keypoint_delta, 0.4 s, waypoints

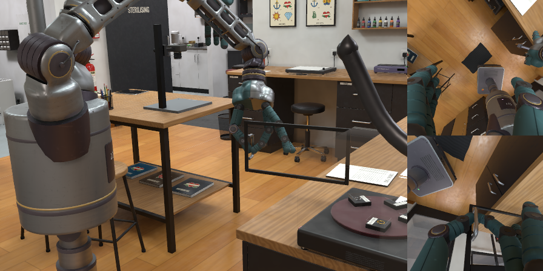R 150 454 1534, -8 92 -38, 98 0 -21, 0, tips 0 -12 231, 37 139 226, 0 9 234, -37 124 232. L 64 106 1932, 0 100 0, 11 0 -99, 202, tips 0 120 232, 37 -117 234, 0 -117 234, -37 -117 234. Camera 602, -1 26 97, 100 4 0

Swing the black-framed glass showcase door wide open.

R576501565477502520473502509t500521490i500503498m500466481r500500500 L500500500500500500500500500
